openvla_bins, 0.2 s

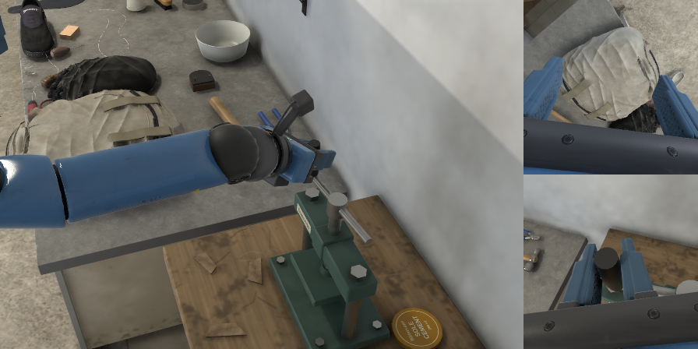R 90 -32 960, 59 -2 81, 72 46 -51, 24. L -484 -228 1025, 0 75 66, -90 -30 33, 94. Camera 1689, 0 -75 -66

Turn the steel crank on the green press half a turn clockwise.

134 127 130 127 129 128 51 128 128 128 128 128 128 255
